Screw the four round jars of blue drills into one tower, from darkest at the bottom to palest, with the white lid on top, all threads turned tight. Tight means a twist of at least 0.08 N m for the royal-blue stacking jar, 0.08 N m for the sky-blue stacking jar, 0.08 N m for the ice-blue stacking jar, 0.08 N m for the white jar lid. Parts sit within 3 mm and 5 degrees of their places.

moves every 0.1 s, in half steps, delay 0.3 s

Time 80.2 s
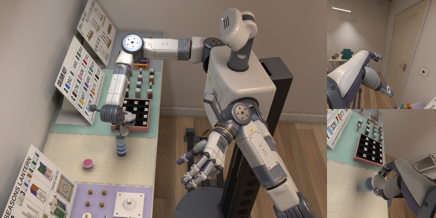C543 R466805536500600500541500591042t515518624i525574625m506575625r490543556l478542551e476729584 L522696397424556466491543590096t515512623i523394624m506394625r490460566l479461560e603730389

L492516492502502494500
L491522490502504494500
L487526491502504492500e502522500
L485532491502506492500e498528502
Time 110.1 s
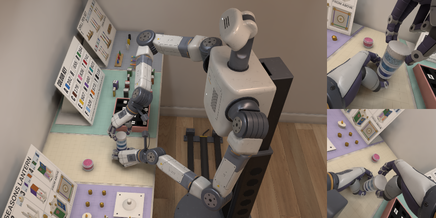C543 R464814536500600500406500466051t508513624i525578625m508581625r490543556l478542551e492748626 L464840535469560574592500539053t512487624i525420626m506419626r490457556l478458551e564808455

R504436506i499500500r500500504 L507498484t501499500r500500503l500500502
R507422512r500500502l501500502 L514494465r500500502l501500502
R511420521r500500502e510456530 L523484447r500500502
R516424531r500500502l501500502e516452535 L528472434r500500502
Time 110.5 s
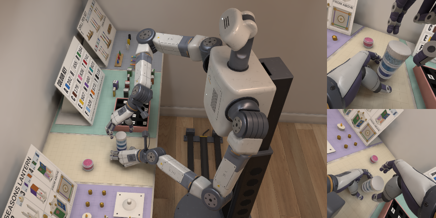C543 R464810536500600500406500467077t514501624i524592625m507593626r490541562l478539556e491746627 L464840535469560574592500539081t514502624i524406626m507405625r490460563l478461556e564808455

R522428543 L530456432l500500502
R527438549r500499501 L527446438r500500501
R523452545l500500501 L523438447
R516464535 L521436449e508468433
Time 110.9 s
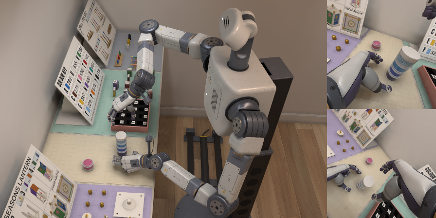C543 R466793541500600500406500467076t515501624i524592625m506593626r490541565l479539558e493738633 L468837525469560573592500539080t515501624i524406626m507405625r490460565l479461558e569806445

R509480518 L518442455e505468440
R502494504 L514454463
L509472477
hold
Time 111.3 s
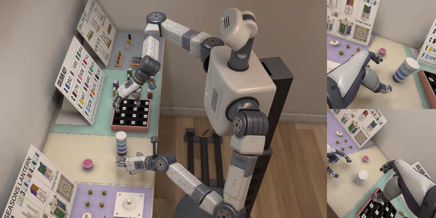C543 R471782550500600500406500467076t515501624i524592625m506593626r490540566l479539560e500732642 L474823512469560573592500539080t515501624i524406626m507405625r490459566l479461559e572801431

R500500502
hold
R500500500
hold
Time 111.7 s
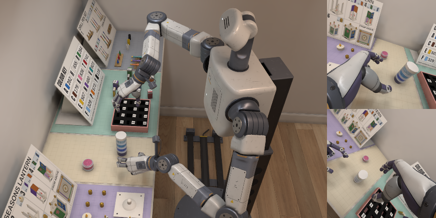C543 R471782550500600500406500467076t515501624i524592625m506593626r490540566l479539560e501732642 L475818508469560574592500539080t515501624i524406626m507405625r490459566l479461559e573797425

hold
hold
hold
hold
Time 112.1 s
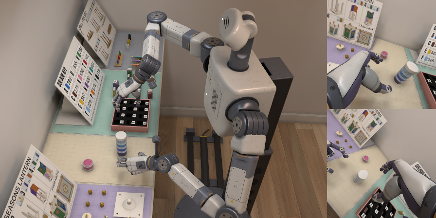C543 R471782550500600500406500467076t515501624i524592625m506593626r490540566l479539560e501732642 L475818508469560574592500539080t515501624i524406626m507405625r490459566l479461559e573797425

R500500498
hold
hold
hold
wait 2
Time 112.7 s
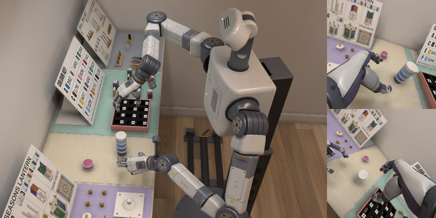C543 R471782550500600500406500467076t515501624i524592625m506593626r490540566l479539560e501732642 L475818508469560574592500539080t515501624i524406626m507405625r490459566l479461559e573797425

hold
hold
hold
hold
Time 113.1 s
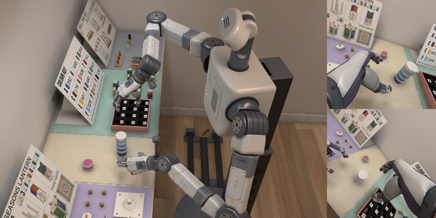C543 R471782550500600500406500467076t515501624i524592625m506593626r490540566l479539560e501732642 L475818508469560574592500539080t515501624i524406626m507405625r490459566l479461559e573797425

hold
hold
hold
hold
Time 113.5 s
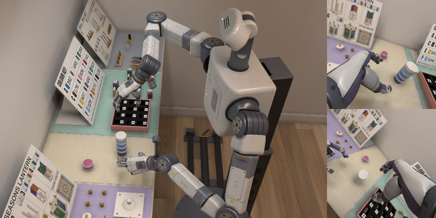C543 R471782550500600500406500467076t515501624i524592625m506593626r490540566l479539560e501732642 L475818508469560574592500539080t515501624i524406626m507405625r490459566l479461559e573797425

done
